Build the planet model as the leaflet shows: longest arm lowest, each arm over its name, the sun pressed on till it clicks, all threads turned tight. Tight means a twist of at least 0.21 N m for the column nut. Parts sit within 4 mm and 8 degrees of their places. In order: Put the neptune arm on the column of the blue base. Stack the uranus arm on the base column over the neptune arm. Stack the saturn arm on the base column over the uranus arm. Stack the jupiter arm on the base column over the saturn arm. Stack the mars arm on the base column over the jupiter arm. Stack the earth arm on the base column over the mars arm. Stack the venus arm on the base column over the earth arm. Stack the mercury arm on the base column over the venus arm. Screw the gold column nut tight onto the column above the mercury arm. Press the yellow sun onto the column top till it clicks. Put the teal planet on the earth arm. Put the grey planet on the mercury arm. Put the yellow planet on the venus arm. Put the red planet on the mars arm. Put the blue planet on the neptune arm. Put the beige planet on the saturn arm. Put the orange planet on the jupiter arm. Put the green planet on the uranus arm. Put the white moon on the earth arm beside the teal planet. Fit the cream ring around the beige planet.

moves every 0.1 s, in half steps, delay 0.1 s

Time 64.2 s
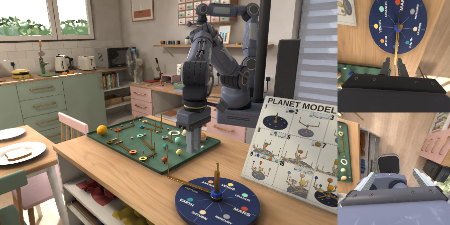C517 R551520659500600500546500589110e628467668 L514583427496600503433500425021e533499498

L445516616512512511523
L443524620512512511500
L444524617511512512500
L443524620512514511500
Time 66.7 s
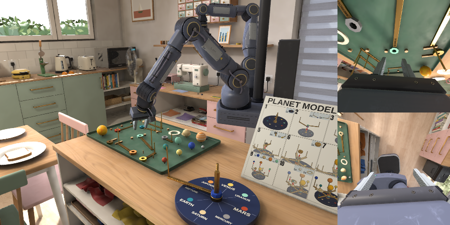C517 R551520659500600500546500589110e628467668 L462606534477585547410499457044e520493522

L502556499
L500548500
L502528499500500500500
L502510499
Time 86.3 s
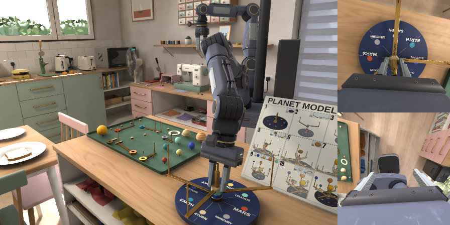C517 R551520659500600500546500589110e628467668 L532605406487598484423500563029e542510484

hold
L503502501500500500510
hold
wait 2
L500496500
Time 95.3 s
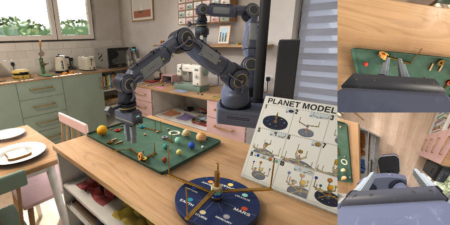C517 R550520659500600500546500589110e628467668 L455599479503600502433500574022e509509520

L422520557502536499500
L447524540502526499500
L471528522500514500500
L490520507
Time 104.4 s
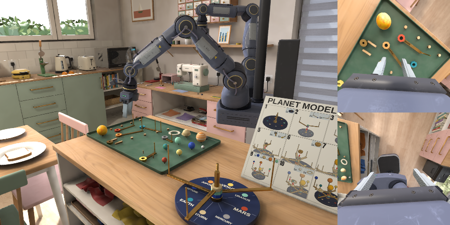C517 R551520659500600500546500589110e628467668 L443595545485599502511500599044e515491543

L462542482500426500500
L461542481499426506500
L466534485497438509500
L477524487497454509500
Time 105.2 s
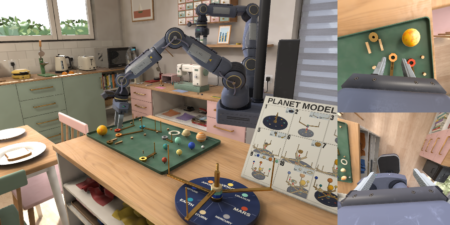C517 R551520659500600500546500589110e628467668 L433605541483598491453500588044e507501553

L503520498
L503544498
L503556498
L503548501
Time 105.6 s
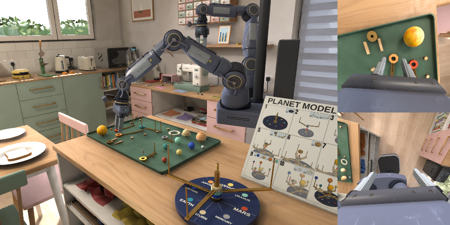C517 R551520659500600500546500589110e628467668 L433613540483598491453500588044e504505553

L504528499
L503508501
hold
L501498502500500500460
L502498499500500500460
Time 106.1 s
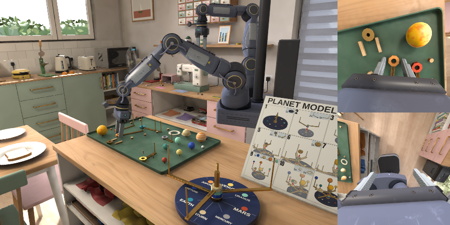C517 R551520659500600500546500589110e628467668 L433617540483598491453500588044e503508553

L502498499500500500460
hold
L503498501498500501460
L503498501498500501471
hold
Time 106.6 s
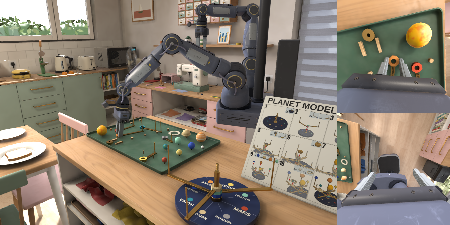C517 R551520659500600500546500589110e628467668 L433616540483598490453500588029e503508553

hold
hold
L502498499501500502500
hold
hold
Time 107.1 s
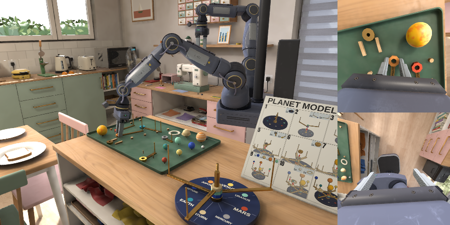C517 R551520659500600500546500589110e628467668 L433616540482598491453500588029e503508553

hold
L501498502
L503494501
L507474496500498500500
L512450485500496500500
L529442461500490500500
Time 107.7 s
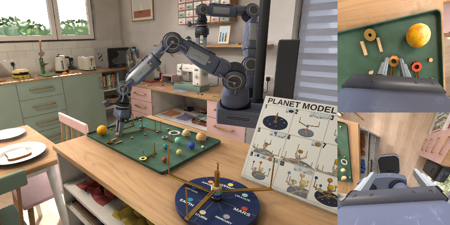C517 R550520659500600500546500589110e628467668 L434612539482598491452500588029e505504552

L549452436500484500500
L566464412500478500500
L575470400500476500500
L578474393499474498500
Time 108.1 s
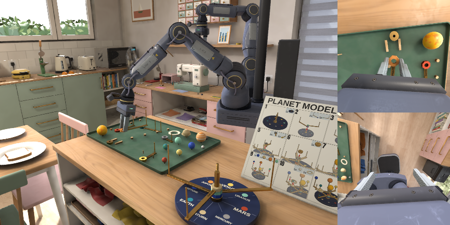C517 R551520659500600500546500589110e628467668 L446604523483598488440499580029e512494545

L579474392499472498500
L580476393500472500500
L582474392500472500500
L580474393500474500500
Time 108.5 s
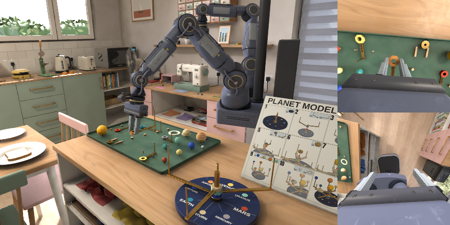C517 R551520659500600500546500589110e628467668 L462599501486598485426500567029e521487536

L577476396500474500500
L579476395500474500500
L579474392499472498500
L580474393499472498500
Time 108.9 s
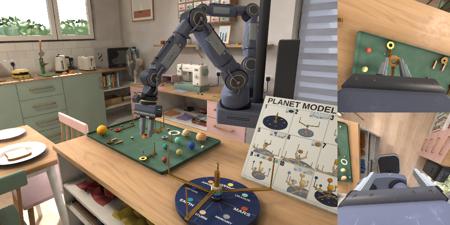C517 R551520659500600500546500589110e628467668 L478594479489598483414500552029e528483527

L578476397500474500500
L580474396500474500500
L580474396500474500500
L581474391500472500500
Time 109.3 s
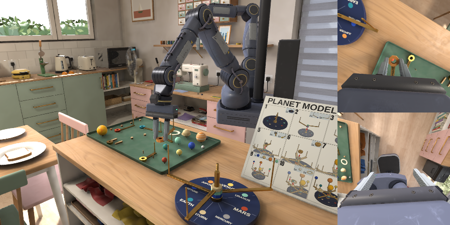C517 R550520659500600500546500589110e628467668 L494589458493598482406500535029e533483520

L579476395500474500500
L579476395499474498500
L578474397498474501500
L580474393498472501500
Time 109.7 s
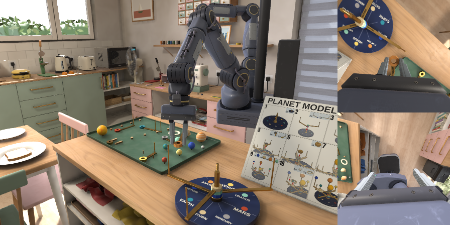C517 R550520659500600500546500589110e628467668 L510585436497598481401500516029e534487511

L580476396500474500500
L580474396500474500500
L576476401498474501500
L564480419497478499500
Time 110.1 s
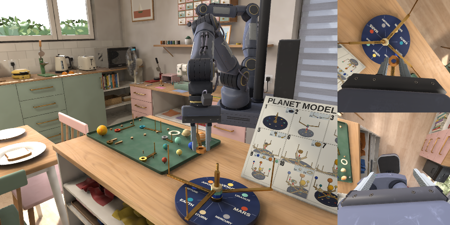C517 R551520659500600500546500589110e628467668 L526580415500598481400500498029e536495499

L550484438499484498500
L527490468500492500500
hold
hold
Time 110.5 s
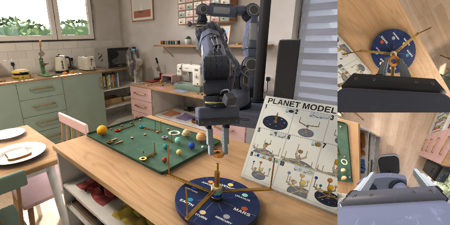C517 R551520659500600500546500589110e628467668 L532578406502598481401500490029e538500493

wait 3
L501498502
hold
hold
L501516502
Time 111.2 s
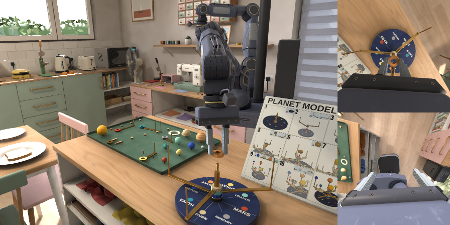C517 R551520659500600500546500589110e628467668 L532578406502598480401500490029e538500493

L500534500
L500542500
L503540501
L504536502
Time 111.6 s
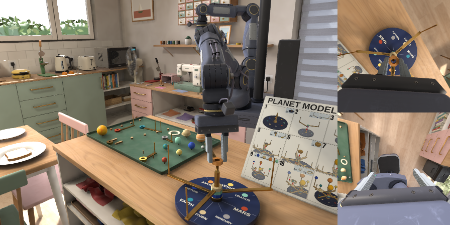C517 R551520659500600500546500589110e628467668 L532586406502598480401500490029e537503492

L502538503
L501536502
L501540502
L501546502
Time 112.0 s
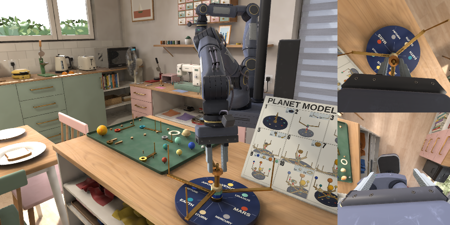C517 R551520659500600500546500589110e628467668 L532594406502598480401500490029e536506490

L501548502
L501540502
L501528502
L501512502
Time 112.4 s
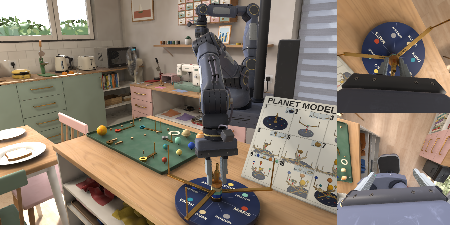C517 R551520659500600500546500589110e628467668 L532602406502598480401500490029e535510488

L501504502
hold
hold
L501498502
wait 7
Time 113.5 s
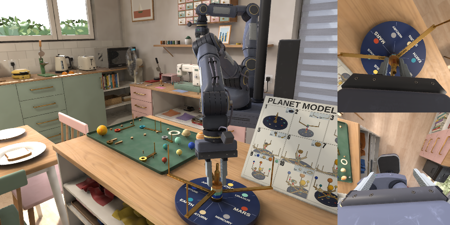C517 R551520659500600500546500589110e628467668 L532603406502598480401500490029e535511488

L501498502500500500510
hold
hold
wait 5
L503468501
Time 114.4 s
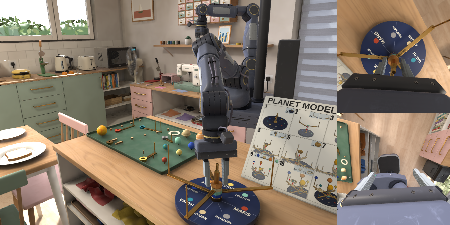C517 R551520659500600500546500589110e628467668 L532603406502598480400500490039e535511488

L501436502
L496406508
L487402521501502502500
L475420541501506502500
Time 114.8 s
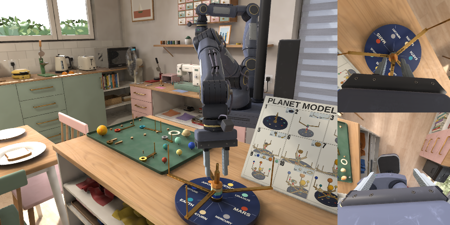C517 R551520659500600500546500589110e628467668 L531589407502598480400500490039e537502493

L460452563503510501500
L444484585504514499500
L434504602504516499500
L427516611504518499500
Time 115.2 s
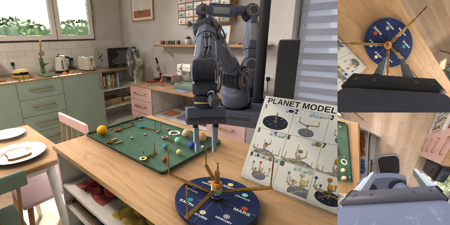C517 R551520659500600500546500589110e628467668 L521581421500598482400500498039e535492504

L426518612504518499505
L424518613504518499500
L427518614504518499500
L429518610504518499500
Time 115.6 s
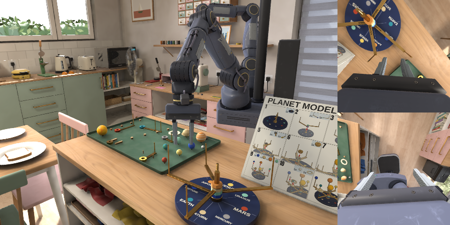C517 R550520659500600500546500589110e628467668 L506585444498599485401500511039e533485515

L426518612504518499500
L427518611504518499500
L427518614504518499500
L429518610504516499500
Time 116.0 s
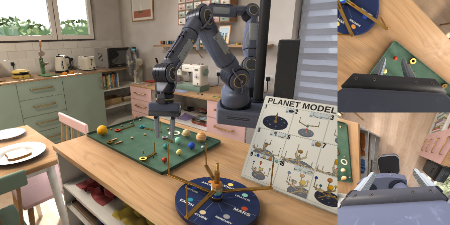C517 R550520659500600500546500589110e628467668 L490589467497599488403500523044e530483523

L427518611504516499500
L427518614506518498500
L426518612504518499500
L426518612504518499500
